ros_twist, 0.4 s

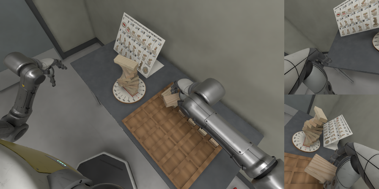R 559 -309 988, 0 0 -100, 80 60 0, 45, tips 13 19 134, 26 80 136, 7 81 136, -11 47 60. L 476 335 949, -1 0 -100, -97 -26 1, 104, tips 9 10 133, 25 -112 135, 6 -113 135, -11 -113 131. Base. Camera 175 -276 1587, 48 19 -86, 37 -93 1

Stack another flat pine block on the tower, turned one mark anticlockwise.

right_twist: {linear: {x: 0.090, y: 0.198, z: 0.098}, angular: {x: 0.00, y: 0.00, z: -0.32}}
right_gripper: {position: 0.030}
right_thumb: {thumb_x: 0.000, thumb_y: 0.004, thumb_z: -0.001}
right_index: {index_x: 0.000, index_y: 0.000, index_z: 0.000}
right_middle: {middle_x: 0.000, middle_y: 0.000, middle_z: 0.000}
right_ring: {ring_x: 0.000, ring_y: 0.000, ring_z: 0.000}
left_twist: {linear: {x: 0.000, y: 0.001, z: 0.000}, angular: {x: 0.00, y: 0.00, z: 0.00}}
left_gripper: {position: 0.104}
left_thumb: {thumb_x: 0.000, thumb_y: 0.000, thumb_z: 0.000}
left_index: {index_x: 0.000, index_y: 0.000, index_z: 0.000}
left_middle: {middle_x: 0.000, middle_y: 0.000, middle_z: 0.000}
left_ring: {ring_x: 0.000, ring_y: 0.000, ring_z: 0.000}
cmd_vel: {linear: {x: 0.000, y: 0.000}, angular: {z: 0.000}}
